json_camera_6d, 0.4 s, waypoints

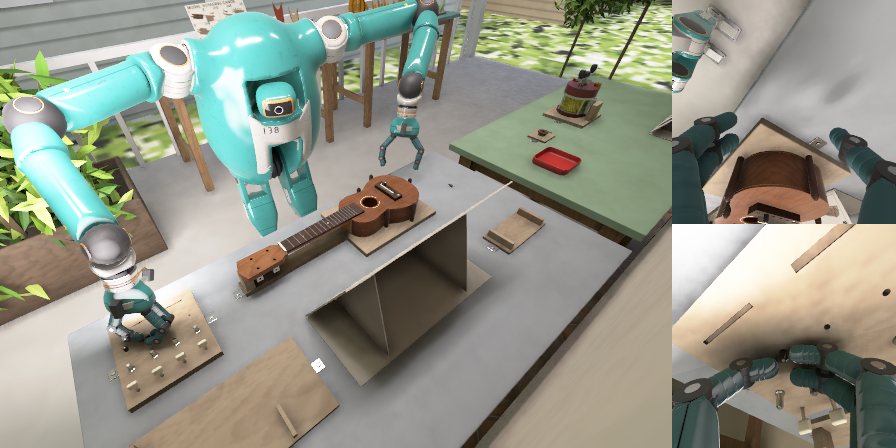R -398 244 683, 4 89 45, 100 -5 1, 9, tips 0 -13 130, 12 13 131, -12 12 131. L 209 -200 1067, -5 89 46, 95 18 -24, 89, tips 0 54 145, 12 -53 147, -12 -53 147. Base. Camera 646, -3 -73 -68
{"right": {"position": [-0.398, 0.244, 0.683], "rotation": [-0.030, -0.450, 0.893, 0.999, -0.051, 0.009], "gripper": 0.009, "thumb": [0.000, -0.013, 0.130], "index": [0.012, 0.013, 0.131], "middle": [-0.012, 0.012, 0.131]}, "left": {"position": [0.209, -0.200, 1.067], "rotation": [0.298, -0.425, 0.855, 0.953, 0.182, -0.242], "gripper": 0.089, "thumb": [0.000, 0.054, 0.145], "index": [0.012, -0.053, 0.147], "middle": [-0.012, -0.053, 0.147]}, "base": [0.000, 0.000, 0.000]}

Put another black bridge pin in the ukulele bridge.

{"right": {"position": [-0.398, 0.244, 0.683], "rotation": [-0.030, -0.449, 0.893, 0.999, -0.050, 0.009], "gripper": 0.000, "thumb": [0.000, -0.008, 0.130], "index": [0.012, 0.006, 0.131], "middle": [-0.012, 0.004, 0.131]}, "left": {"position": [0.209, -0.200, 1.067], "rotation": [0.298, -0.425, 0.855, 0.953, 0.182, -0.241], "gripper": 0.089, "thumb": [0.000, 0.054, 0.145], "index": [0.012, -0.053, 0.147], "middle": [-0.012, -0.053, 0.147]}, "base": [0.000, 0.000, 0.000]}
